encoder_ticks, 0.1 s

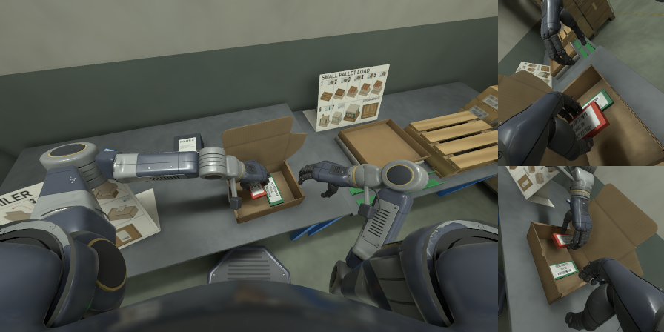R joints 82 12 -54 124 58 -110 -51, 340 -214 141, 6 9 -99, 57 82 11, 66, tips 15 6 124, 22 87 125, 4 87 125, -13 88 122, -27 90 109. L joints 35 71 -105 114 52 -50 15, 368 -18 102, 10 3 -99, -31 95 0, 46, tips 16 -21 124, 21 -82 125, 4 -82 125, -12 -81 122, -28 -79 109. Torso joints 580. Base. Head 0 57. Camera 103 0 648, 54 0 -84, 0 -100 0
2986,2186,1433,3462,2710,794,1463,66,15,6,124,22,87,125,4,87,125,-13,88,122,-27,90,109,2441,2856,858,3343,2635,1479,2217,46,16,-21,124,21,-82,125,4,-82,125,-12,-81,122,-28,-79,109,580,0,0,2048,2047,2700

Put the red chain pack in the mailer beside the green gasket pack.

2986,2185,1433,3462,2710,794,1463,66,15,6,124,22,87,125,4,87,125,-13,88,122,-27,90,109,2443,2846,849,3337,2623,1486,2215,32,17,-49,115,20,-65,123,4,-73,124,-13,-77,121,-28,-79,109,580,0,0,2048,2047,2699
